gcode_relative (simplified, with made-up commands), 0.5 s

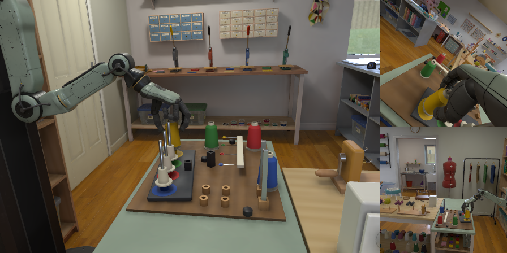R 505 135 990, 8 2 -100, 96 25 9, 55, tips 19 19 149, 31 93 150, 8 93 150, -13 50 73. Camera 846 -699 1282, -30 90 -31, 95 30 -4

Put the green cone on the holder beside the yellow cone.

G91 G1 X1.4 Y1.6 Z26.3 A0.0 B0.0 C0.0 S55.1
M100 (ring) 0.0 -0.8 4.4
